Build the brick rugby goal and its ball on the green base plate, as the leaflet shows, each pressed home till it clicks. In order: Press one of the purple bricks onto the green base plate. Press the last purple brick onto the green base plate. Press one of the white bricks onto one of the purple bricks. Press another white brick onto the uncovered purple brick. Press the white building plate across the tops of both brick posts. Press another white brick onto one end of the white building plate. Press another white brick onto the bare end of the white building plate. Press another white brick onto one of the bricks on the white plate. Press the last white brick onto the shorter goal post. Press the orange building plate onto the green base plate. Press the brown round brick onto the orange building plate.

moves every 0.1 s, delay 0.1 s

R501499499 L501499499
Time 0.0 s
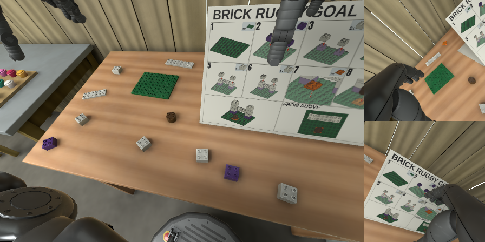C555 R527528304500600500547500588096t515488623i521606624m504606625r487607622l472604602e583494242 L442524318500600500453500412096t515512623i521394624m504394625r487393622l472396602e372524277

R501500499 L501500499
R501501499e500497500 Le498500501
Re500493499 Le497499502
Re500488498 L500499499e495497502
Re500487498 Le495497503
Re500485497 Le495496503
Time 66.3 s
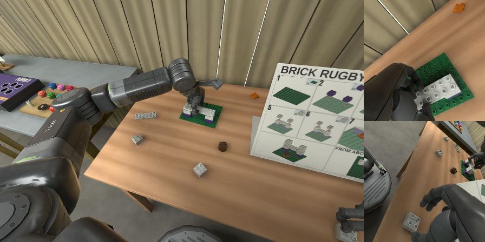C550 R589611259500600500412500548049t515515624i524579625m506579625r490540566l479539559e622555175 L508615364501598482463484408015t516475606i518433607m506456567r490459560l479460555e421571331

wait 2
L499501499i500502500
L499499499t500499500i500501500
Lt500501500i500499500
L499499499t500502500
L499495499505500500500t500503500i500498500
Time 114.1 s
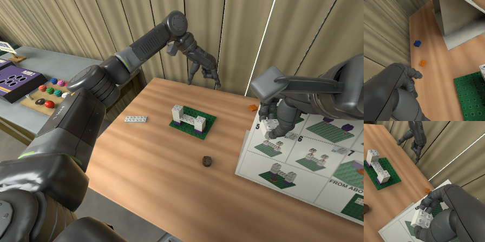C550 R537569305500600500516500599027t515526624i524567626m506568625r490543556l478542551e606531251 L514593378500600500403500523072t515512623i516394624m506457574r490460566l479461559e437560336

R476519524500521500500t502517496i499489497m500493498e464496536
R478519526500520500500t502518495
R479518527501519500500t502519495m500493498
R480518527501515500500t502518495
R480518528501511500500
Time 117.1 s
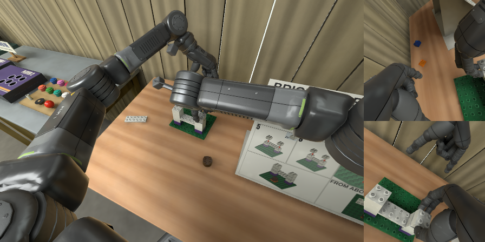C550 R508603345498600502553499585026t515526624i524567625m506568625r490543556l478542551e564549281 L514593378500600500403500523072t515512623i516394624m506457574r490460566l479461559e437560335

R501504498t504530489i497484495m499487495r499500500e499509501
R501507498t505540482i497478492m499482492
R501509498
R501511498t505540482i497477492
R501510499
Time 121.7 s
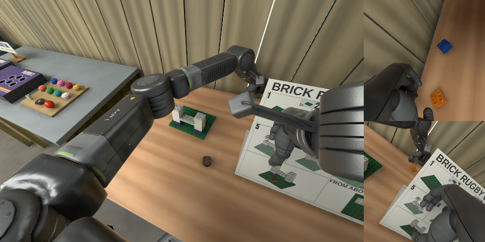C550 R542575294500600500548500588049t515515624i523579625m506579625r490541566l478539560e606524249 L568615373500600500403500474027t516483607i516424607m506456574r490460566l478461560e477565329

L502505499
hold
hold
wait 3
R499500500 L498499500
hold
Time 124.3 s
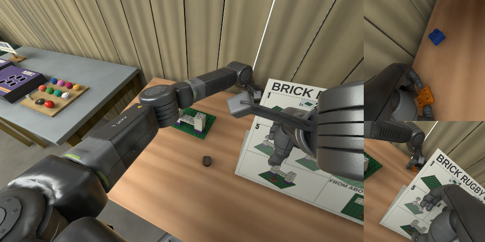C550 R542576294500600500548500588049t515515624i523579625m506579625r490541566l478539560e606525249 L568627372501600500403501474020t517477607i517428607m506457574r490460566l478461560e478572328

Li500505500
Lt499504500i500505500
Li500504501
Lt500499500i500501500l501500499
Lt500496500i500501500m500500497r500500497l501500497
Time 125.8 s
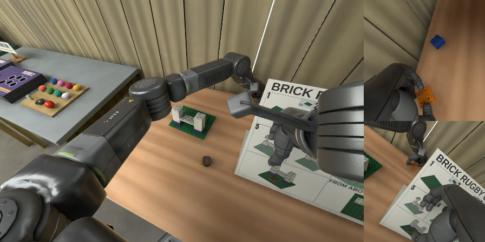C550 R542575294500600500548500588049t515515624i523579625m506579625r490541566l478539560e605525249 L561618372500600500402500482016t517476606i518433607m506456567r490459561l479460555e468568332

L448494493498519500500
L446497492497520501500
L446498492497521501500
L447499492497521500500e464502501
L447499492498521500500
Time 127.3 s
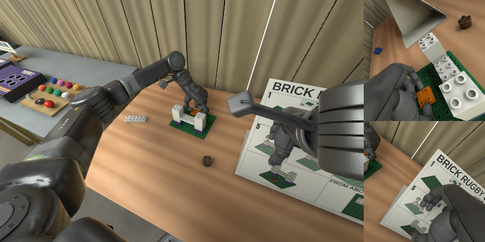C550 R542575294500600500548500588049t515515624i523579625m506579625r490541566l478539560e606524249 L505621365496600494414500551016t517476606i518433607m506456567r490459560l479460555e431573332

hold
hold
hold
L502499498
hold
hold
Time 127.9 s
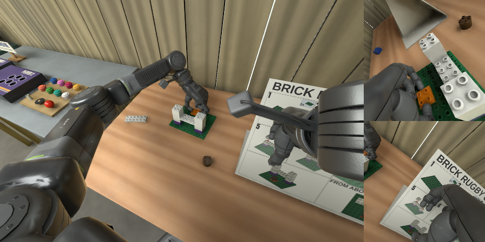C550 R542575294500600500548500588049t515515624i523579625m506579625r490541566l478539560e606524249 L506621365496600494414500551016t517476606i518433607m506456567r490458560l478460554e431573332

L500498499
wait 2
L501500499502499501500
L501502498504498503500
L501503498504498503500
L501502498503498503500
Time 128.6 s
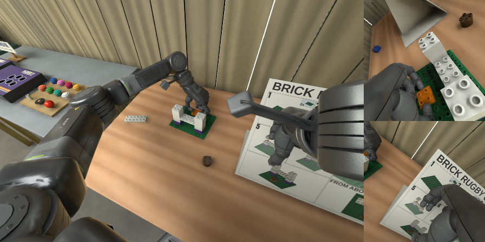C550 R542575294500600500548500588049t515515624i523579625m506579625r490541566l478539560e606524249 L506622365494600497413496549016t517476606i518433607m506456567r490458560l478460554e431573332

L501502498
L501502499
L500502499
L500501499
L500501499
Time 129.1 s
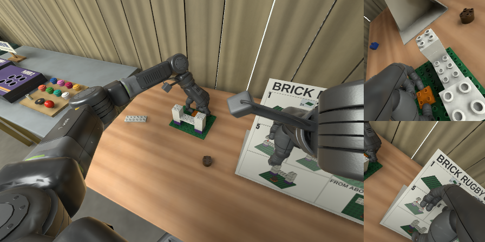C550 R542575294500600500548500588049t515515624i523579625m506579625r490541566l478539560e606524249 L506623365492600499413493548016t517476606i518433607m506456567r490458560l478460554e431573332

L501501499e501497501
L501501499
L500502499
hold
hold
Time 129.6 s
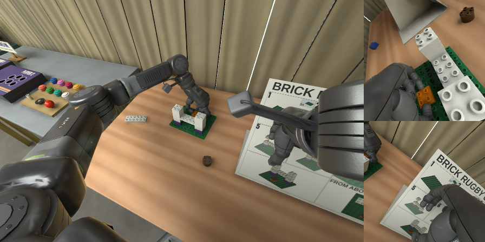C550 R542575294500600500548500588049t515515624i523579625m506579625r490541566l478539560e606524249 L506624365492600499413493548016t517476606i518433607m506456567r490458560l478460554e431572332

L500500499t499499500i500502500
L500499499i500501500
Lt500501500i500499500
L500498499t500502500
L500495499501500498500t500503500i500498500
L500492499501500496500t500501500i500500499
L500490498501500494500t500499500i500498500m500500502r500501502l500500501
L500491498501500494500i499499500m500500504r500500502l501501502
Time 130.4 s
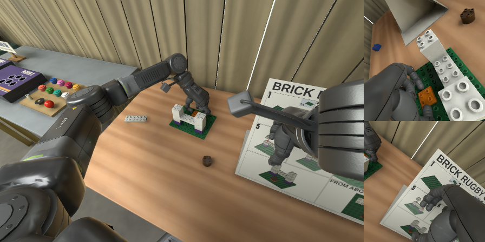C550 R542575294500600500548500588049t515515624i523579625m506579625r490541566l478539560e606524249 L506622365497600500412497548018t517478606i518432607m506456568r490459560l478460554e428572332

L500494499m500500505r500500502l501502503
Lm500500504r500500502l501502503
Lm500500503
Lt501495500i501504501m500500502r500501504l500499503
Ll500499502
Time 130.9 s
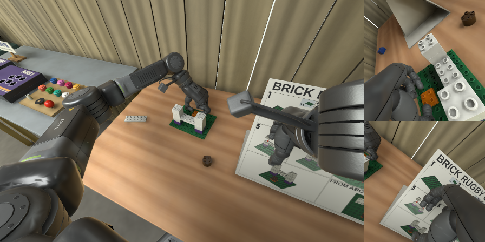C550 R542575294500600500548500588049t515515624i523579625m506579625r490541566l478539560e606524249 L506621365500600500412500548017t517476606i517431607m506457574r491459563l479462558e427572331

Li500505500
Lt500498500i500505500
Lt500498500i500505500
Li501505500
Lt500497500i501505500
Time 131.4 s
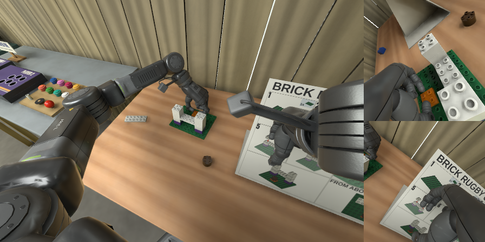C550 R542575294500600500548500588049t515515624i523579625m506579625r490541566l478539560e606524249 L506621365500600500412500548008t518470606i518439608m506457574r491460566l479461559e427572331

Lt500497500i501505500
Lt500496500i500505500
Lt500496500i500505500
Lt500496500i500505500
Lt500497500i501505500
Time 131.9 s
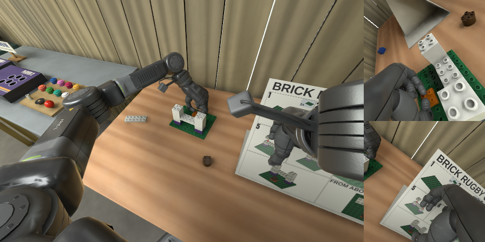C550 R542575294500600500548500588049t515515624i523579625m506579625r490541566l478539560e606524249 L506621365500600500412500548000t518465607i519446608m506457574r491460566l479461559e427572331

Lt500497500
Lt500497500i500502499
L501500499t500497500
L501503499500500501500t500496500
L501507498501500502500t500495500
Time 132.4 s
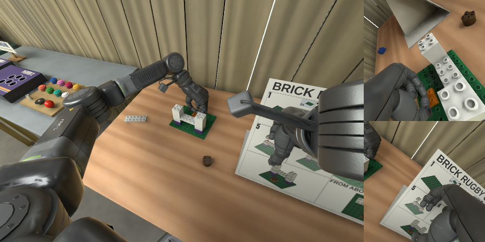C550 R542575294500600500548500588049t515515624i523579625m506579625r490541566l478539560e606524249 L507621365499600500412499548000t518461607i519448608m506457574r491460566l479461559e427572332

L500509498501500502500t500498499i500502499
L500511498501500502500t501491494i502509494m500500498r499500498l500500499
L500514498t503484489i504517488m500500497r500500497l500500497
L499514499499500500500t504479485i505520485m500500497l501500497
L498514499498500497500i504519486m500500497r500500497
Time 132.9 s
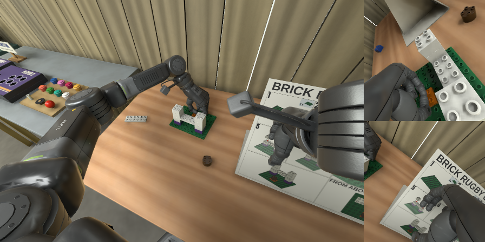C550 R542575294500600500548500588049t515515624i523579625m506579625r490541566l478539560e606525249 L507623365498600502412498548000t518460605i520450606m506456572r490460564l479461558e428573332

L497514500496500494500m500500497r500500497l501499498
L497514500496500494500m500500497l500500498
L497512499496500495500i504519487m500500497r500500497l500500498
L498509499t503480487m500500497r500500497l500500498
L498505499499501501500m500500497l500499498
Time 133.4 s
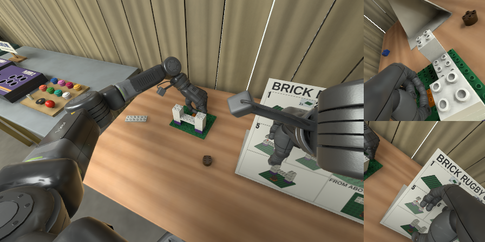C550 R542575294500600500548500588049t515515624i523579625m506579625r490541566l478539560e606525250 L507623365509600497413509548000t517459605i520449606m506456567r491460559l479461554e427576331

L498499499500501503500m500500497r500499498l500499498
L499490499502500505500i504519486m500500497l500499498
L500480498503500506500t504480485m500499498r499499498
L500471497503500505500t504479485r499499499l500499499e501482504
L500470498m500499499r499499499l500499499e501483504
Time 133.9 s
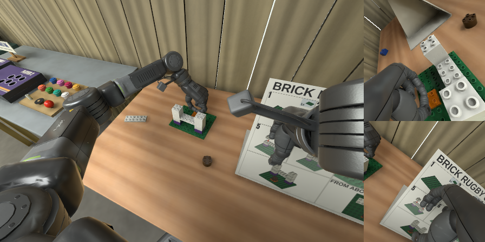C550 R542575294500600500548500588049t515515624i523579625m506579625r490541566l478539560e606524249 L506617364500600500412500548000t517459606i520450607m507456563r490459557l478459551e427571331

L500477499r500498499
Lt504479484
hold
Lt503480486i504518486m500499499r500499499l500499499
Lt502485490i503513490m500499497r500499498l500499498
Lt502490493i502508494
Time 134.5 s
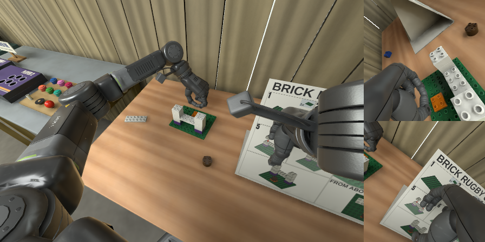C550 R542575294500600500548500588049t515515624i523579625m506579625r490541566l478539560e606524249 L506611365500600500412500548000t517459606i520450607m507455562r490457556l478458550e427569332

Lt502493498i501505501m500502502
Lt500508512i498486516m499504522r500501501l500501500
Lt498533520i500460521m498481555r500503503l500500502
Lt497551514i502449513m499446560r500501507l501502506
Lt497542506i505459501m501443542r500502507l501503509
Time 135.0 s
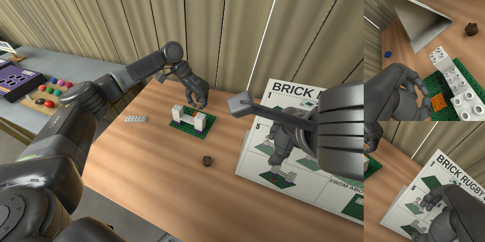C550 R542575294500600500548500588049t515515624i523579625m506579625r490541566l478539560e606524249 L506611365500600500412500548023t517477623i518424628m505454599r490458556l478458550e427569332

Lt499524498i505479495m501459513l501502505
Lt500511497m501481500r500500502
Lm500489500r500500502l500500502
Lt500503499l501501503
Lr500500502
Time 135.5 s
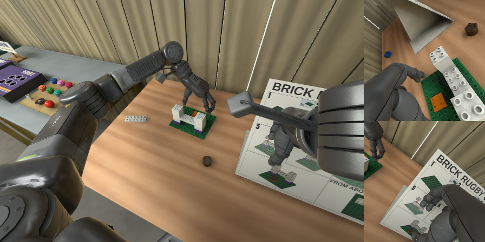C550 R542575294500600500548500588049t515515624i523579625m506579625r490541566l478539560e606524249 L506611365500600500412500548096t515513622i523397625m506396625r490459563l478460557e427569332

Lr500500502
Lt500499501i500497499l500500501
hold
Lr500501501
L500497499t500497501i500501500m500502500
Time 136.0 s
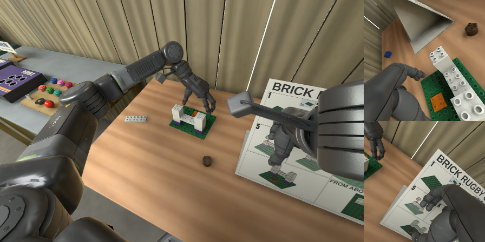C550 R542575294500600500548500588049t515515624i523579625m506579625r490541566l478539560e606524249 L506611365500600500412500548096t515513623i523396625m506394626r490459565l479461560e427569332

L500488499t500492502i500507501m500508500
L501477498500499500500t500487501i500511500m500511499
L501465493500498500500t500488501m500511500
L502458485500496500500t500490500m500512500
L503462469500494500500t500490500i501505499m500512501
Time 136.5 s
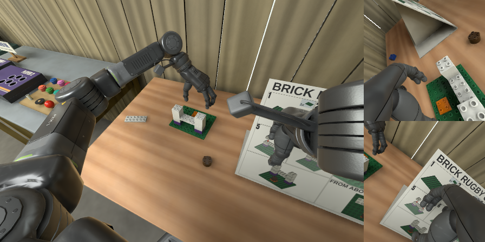C550 R542575294500600500548500588049t515515624i523579625m506579625r490541566l478539560e606524249 L507601363500600500411500547077t515499625i523409626m506406625r490460566l479461560e426566333

L504474454500492500500t500489500i501511500m500512500e477490494
L505488444500490500500t500490500i500512500m500506500
L505497441500489500500t500497500i500505500m500505500
L506502440499488500500t500498500i500504500m500503500
L506504440499488500500i500501500m500502500
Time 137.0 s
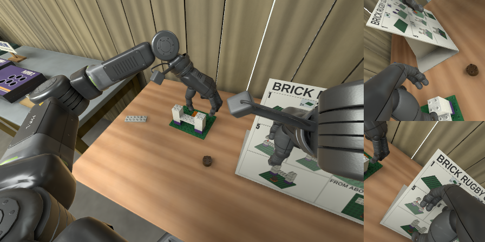C550 R542575294500600500548500588049t515515624i523579625m506579625r490541566l478539560e606524249 L509593336500600501404500530053t515488625i524419625m506420626r490460566l479461560e414562329

L506508441499489500500t501486498i499508499m500507498r500499498l500499498
L506513444499491500500t500498500i500501500m500501500r499500500l500500499
L505523456499492500500t501489499i500506500m500506499r500500499l500500499e498506498
L503533469500494500500t500505501i500497501m500497501r500500501l500500501e498509498
L501533484500496499500t500504500i500498500e498513496
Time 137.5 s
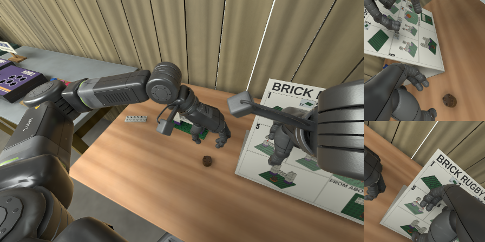C550 R542575294500600500548500588049t515515624i523579625m506579625r490541566l478539560e606525249 L511601314500600500401500515040t515479624i524425625m506424625r490460565l479461559e411564328

L500526493e498514496
L500514499e499508497
Le500503499
hold
hold
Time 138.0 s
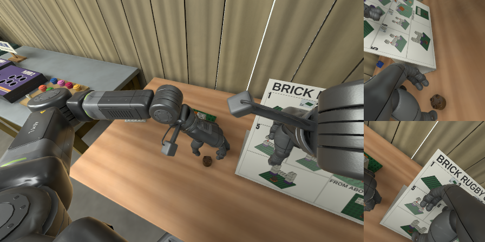C550 R542575294500600500548500588049t515515624i523579625m506579625r490541566l478539560e606525249 L511610311501600500401500513049t515485624i524422625m506421625r490460566l478461560e410568326

hold
L500507499
L501515498
L501521498500499501500
L501520498t500497500i500503500m500503500
L500517498t500496500i500502500m500502500
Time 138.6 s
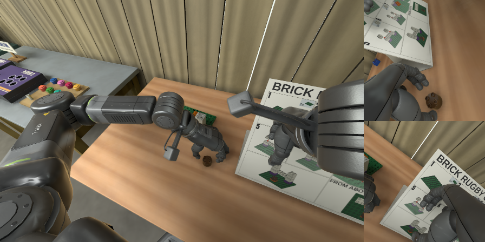C550 R542575294500600500548500588049t515515624i523579625m506579625r490541566l478539560e606525249 L511617311500600500401500512049t515485624i524422625m506421625r490460566l478461560e410570326

L500512498t500491499i500504500m500504499r500500498l501500498
L500506499t500499500i500501500m500501500r500500501l501500500
Lt500495499i500503499m500503499r500500499l500500499
L500499499t500503500i501500500m501500500r500500501l500500501
Lt500499500i500502500m500502500
Lt500497501i500503501m500504501
